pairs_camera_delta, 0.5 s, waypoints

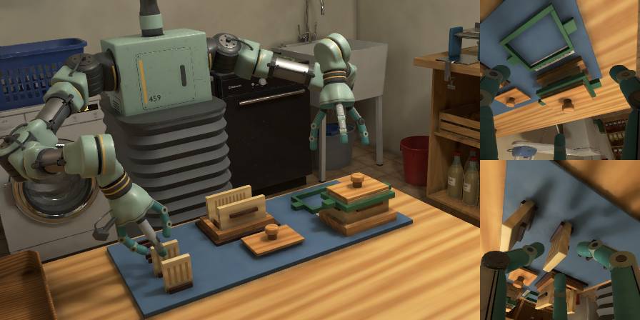R -177 177 1105, 41 78 47, -44 -29 85, 50, tips 0 -32 147, 29 17 147, -29 17 147. L 260 -48 1350, 8 99 -6, 90 -5 42, 140, tips 0 78 147, 67 -39 147, -68 -39 147. Base. Camera 622, -8 -93 -35

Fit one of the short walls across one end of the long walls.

R: position x=+3 y=+7 z=+5 grip=-40 thumb thumb_x=+0 thumb_y=+19 thumb_z=-1 index index_x=-17 index_y=-10 index_z=+0 middle middle_x=+17 middle_y=-11 middle_z=+0 | L: position x=+0 y=+0 z=+0 grip=-1 thumb thumb_x=+0 thumb_y=+0 thumb_z=+0 index index_x=+0 index_y=+0 index_z=+0 middle middle_x=+1 middle_y=+0 middle_z=-1 | base forward=+0 left=+0 turn_left=+0.0
